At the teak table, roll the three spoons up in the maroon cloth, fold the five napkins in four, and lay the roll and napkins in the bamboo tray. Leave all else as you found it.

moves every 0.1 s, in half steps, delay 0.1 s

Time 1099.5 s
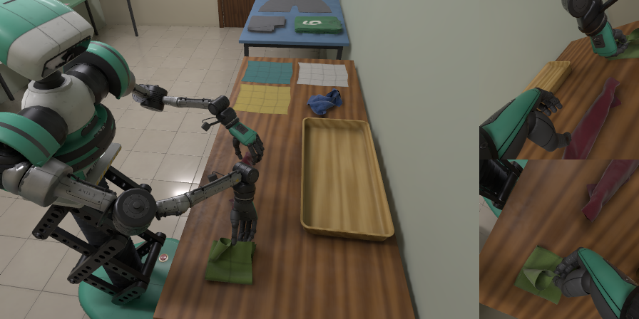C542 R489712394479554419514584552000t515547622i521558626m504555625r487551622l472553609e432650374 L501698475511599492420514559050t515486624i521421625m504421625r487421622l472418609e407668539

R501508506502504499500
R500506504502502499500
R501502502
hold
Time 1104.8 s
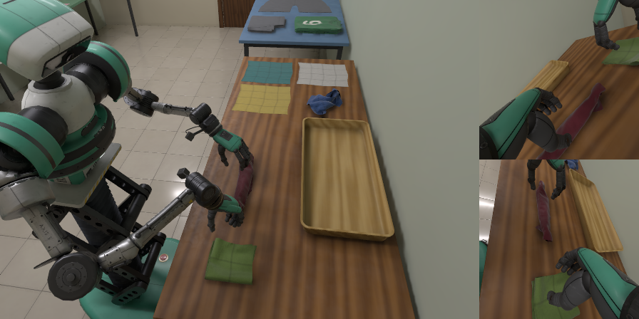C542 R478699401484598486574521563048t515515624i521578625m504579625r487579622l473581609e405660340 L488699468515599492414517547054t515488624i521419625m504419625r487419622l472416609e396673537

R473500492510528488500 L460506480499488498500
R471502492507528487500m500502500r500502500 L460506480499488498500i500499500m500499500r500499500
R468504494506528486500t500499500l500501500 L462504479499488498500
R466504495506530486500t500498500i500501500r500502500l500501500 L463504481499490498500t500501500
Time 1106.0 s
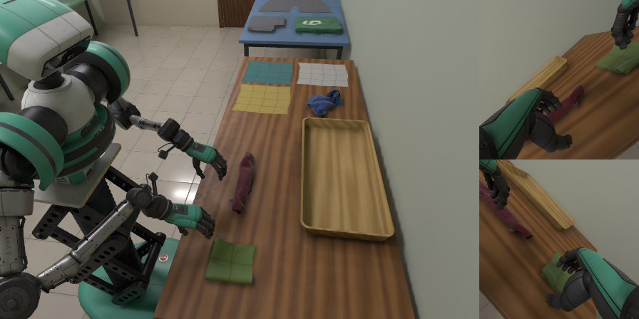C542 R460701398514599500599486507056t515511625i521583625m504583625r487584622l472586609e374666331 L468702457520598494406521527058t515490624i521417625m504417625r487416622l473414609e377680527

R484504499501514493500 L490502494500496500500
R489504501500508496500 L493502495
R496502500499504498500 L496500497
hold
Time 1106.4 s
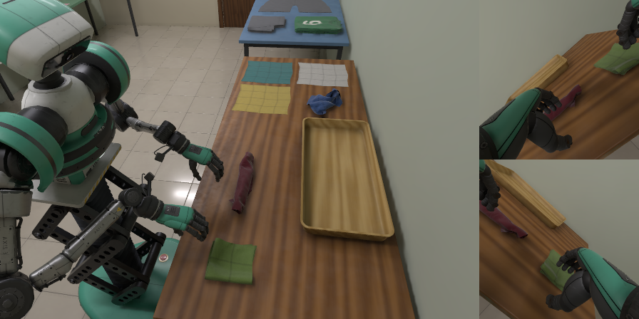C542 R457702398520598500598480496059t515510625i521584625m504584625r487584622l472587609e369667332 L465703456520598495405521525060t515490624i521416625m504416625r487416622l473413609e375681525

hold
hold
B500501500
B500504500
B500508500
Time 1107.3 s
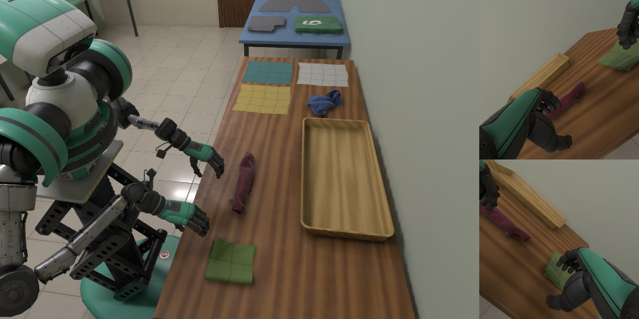C542 R457702403520598499598480496059t515509625i521585625m504584625r487584622l472587609e370667337 L466703461520598495405521525060t515490624i521416625m504416625r487416622l473413609e376681529

B499529500
B499534500
B499538500
B499541500
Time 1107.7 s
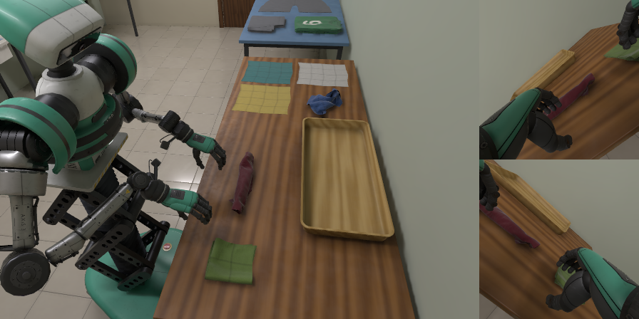C542 R459702415520598499598480496059t515509625i521585625m504584625r487584622l472587609e371667348 L467703473520598495405521525060t515490624i521416625m504416625r487416622l473413609e377681541

B499544500
B499548501
B499551501
B499554500
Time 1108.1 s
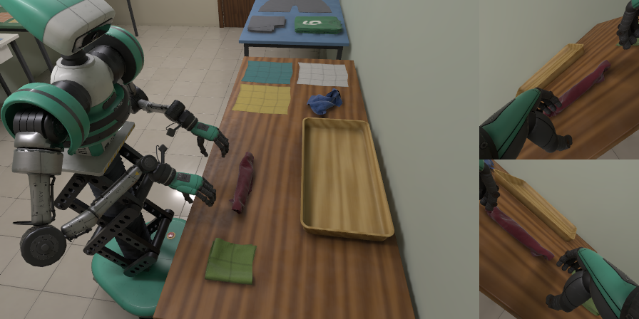C542 R461702433520598499598480496059t515509625i521585625m504584625r487584622l472587609e373667366 L469702491520598495405521524060t515490624i521416625m504416625r487416622l473413609e379681558

B499556500
B499559500
B498561500
B498563500
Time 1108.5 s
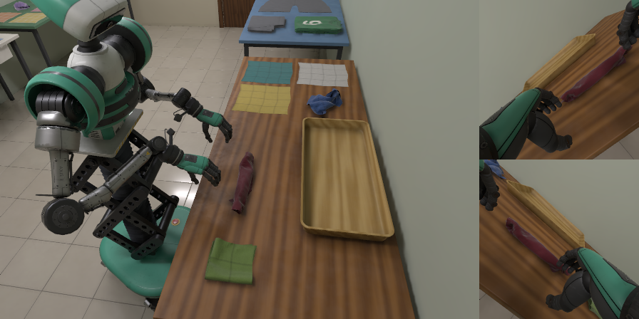C542 R464702456520598499598480496059t515509625i521585625m504584625r487584622l472587609e376667388 L472703514520598495405521524060t515490624i521416625m504416625r487416622l473413609e382681580

B498564500
B499566500
B499567500
B499567501
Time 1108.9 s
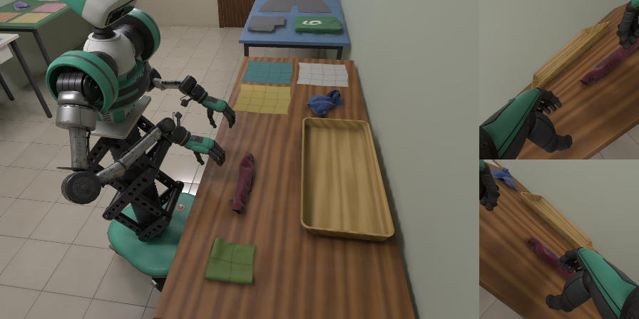C542 R467702482520598499598480496059t515509625i521585625m504584625r487584622l472587609e379667413 L475702540520598495405521524060t515490624i521416625m504416625r487416622l473413609e385681606

B498567501
B498568500
B498568500
B499567500
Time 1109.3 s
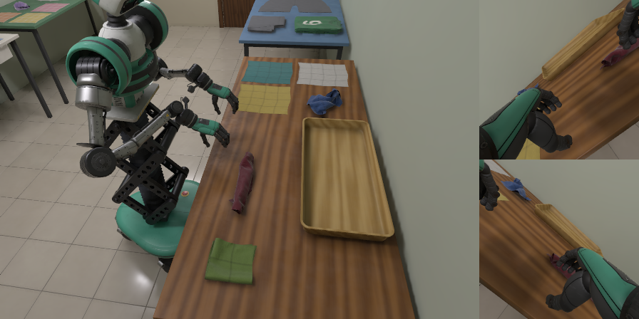C542 R470702509520598499598480496059t515509625i521585625m504584625r487584622l472587609e383668440 L479703567520598495405521524060t515490624i521416625m504416625r487416622l473413609e388681633

B499566501
B499565500
B498564500
B498563500
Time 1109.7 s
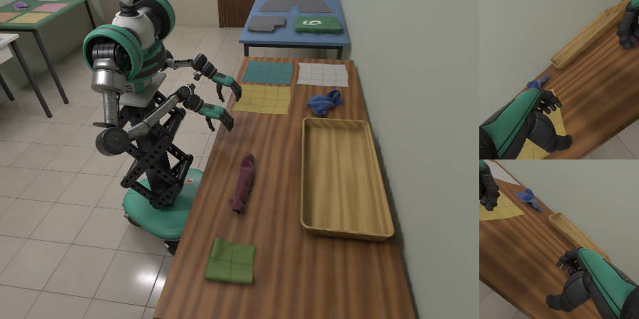C542 R474702535520598499598480496059t515509625i521585625m504584625r487584622l472587609e386668467 L482703594520598495405521524060t515490624i521416625m504416625r487416622l473413609e392681659

B498561501
B499558500
B499555500
B499553500
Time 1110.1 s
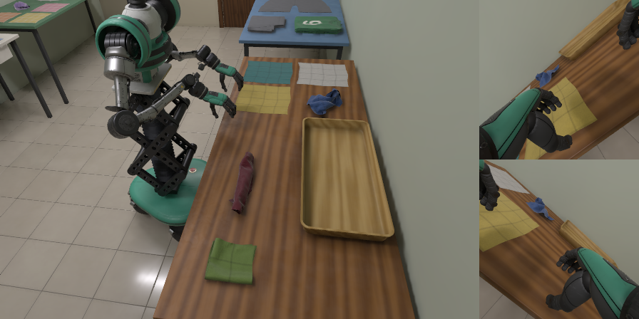C542 R477702560520598499598480496059t515509625i521585625m504584625r487584622l472587609e389668491 L485703618520598495405521524060t515490624i521416625m504416625r487416622l473413609e394681684

B499550500
B499547500
B499544500
B499540500
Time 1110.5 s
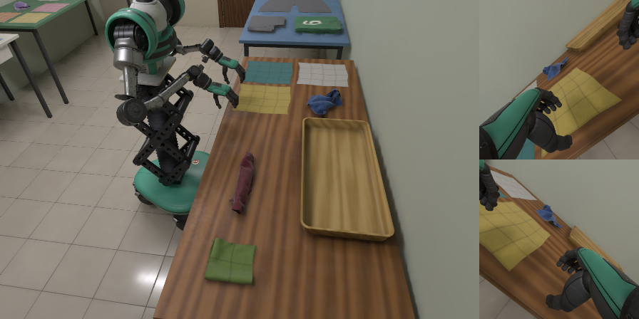C542 R479702579520598499598480496059t515509625i521585625m504584625r487584622l472587609e392668511 L487703637520598495405521524060t515490624i521416625m504416625r487416622l473413609e397681704

B499536500
B499532501
B499529501
B499524500
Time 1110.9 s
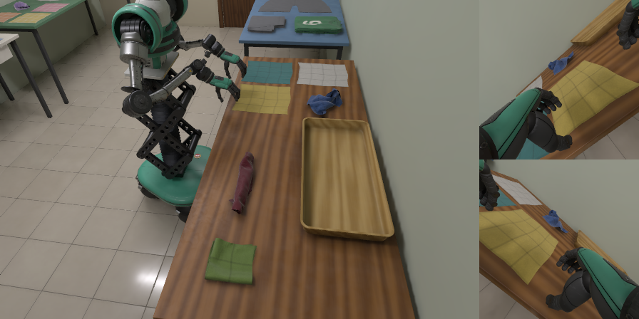C542 R481702593520598499598480496059t515509625i521585625m504584625r487584622l472587609e393668526 L489703652520598495405521524060t515490624i521416625m504416625r487416622l473413609e398681719

B499520500
B500516500
B500512500
B500507500
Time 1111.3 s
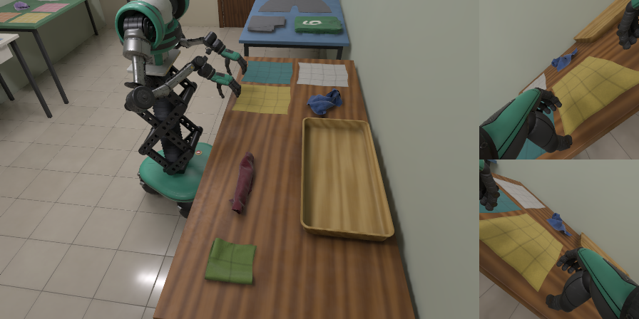C542 R482702601520598499598480496059t515509625i521585625m504584625r487584622l472587609e394668535 L490703659520598495405521524060t515490624i521416625m504416625r487416622l473413609e399681727

hold
hold
hold
hold
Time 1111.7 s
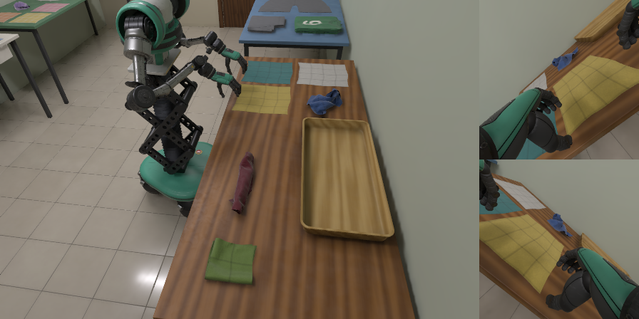C542 R482702602520598499598480496059t515509625i521585625m504584625r487584622l472587609e395668536 L490703660520598495405521524060t515490624i521416625m504416625r487416622l473413609e400681729

hold
R499504503i500499500 L501504502
R498510505t500501500r500499500l500499500 L499510503
R497520508 L500520504
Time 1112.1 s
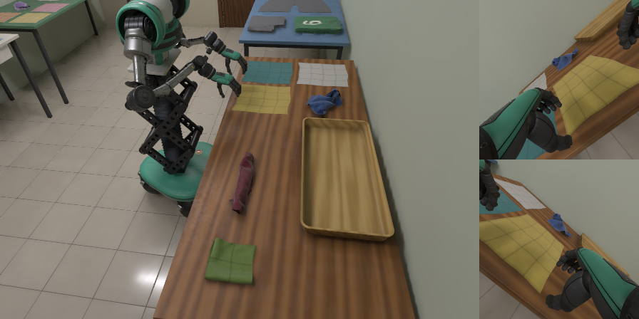C542 R482703602520598499598480496059t515509625i521584625m504584625r487584622l472587609e395668536 L490703660520598495405521524060t515490624i521416625m504416625r487416622l473413609e400681729

R498528510t501500500 L501528506
R497536511t500501500i500499500m500499500 L502534508
R496538513t501500500m501500500 L502538508
R496540513t500505500i499497500m500499500 L502538508
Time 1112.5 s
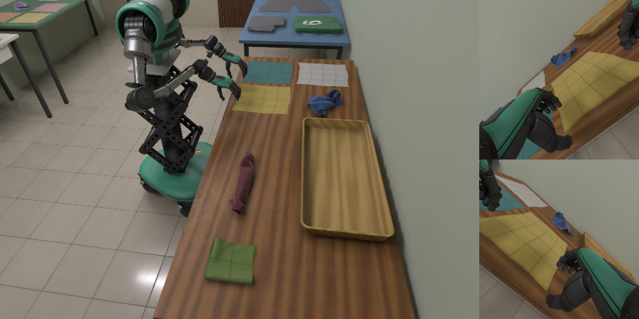C542 R481709604520598499598480496058t515510625i521583625m504583625r487584622l472585609e394670539 L490709662520598495405521524060t515490624i521416625m504416625r487416622l473413609e398680730

R496538513t500501500i500499500m500499500r500499500l500499500 L500538509
R497534511t500504500i500498500m500498500 L499534507
R498528505t500499500i500501500m500499500 L500528504
R499524503 L501524502
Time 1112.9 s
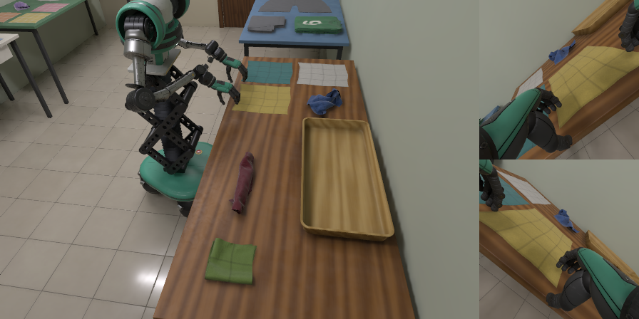C542 R481716607520598499598480496054t515513625i521581625m504582625r487583622l472584609e392672542 L490716663520598495405521524060t515490624i521416625m504416625r487416622l473413609e396679731

R500520500i500501500 L500520500
R500518500 L499518498
R500516500 L499516498
R498516501 L500514500
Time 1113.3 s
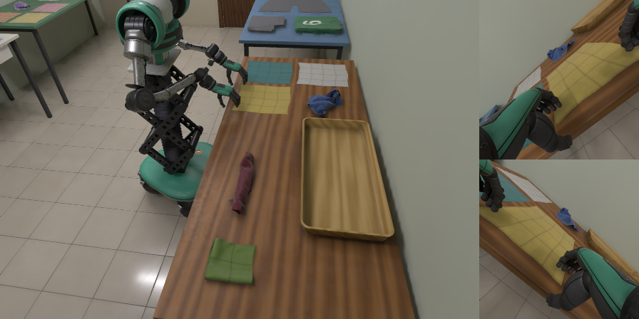C542 R481720607520598499598480496055t515512625i521582625m504582625r487583622l472584609e392673543 L491720663520598495405521524060t515490624i521416625m504416625r487416622l473413609e395679730

R500512500 L500514500
R500512500 L500512500
R500510500 L500510500
R500508500
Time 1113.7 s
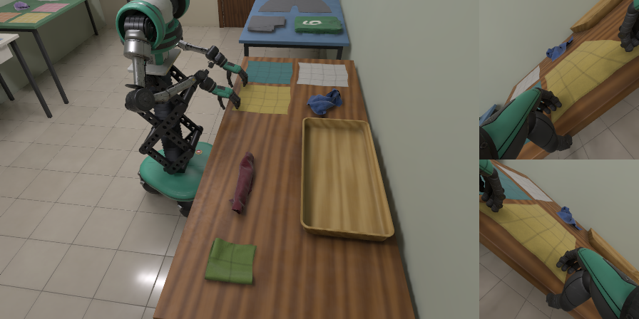C542 R481723607520598499598480496055t515512625i521582625m504582625r487583622l472584609e391673543 L491723663520598495405521524060t515490624i521416625m504416625r487416622l473413609e395680730

R500504500 L500504500
hold
hold
hold
R498502501499500498500t500502500i500499500r500495500l500496500 L498502501499500498500t500498500i499502500r500505500l500505500
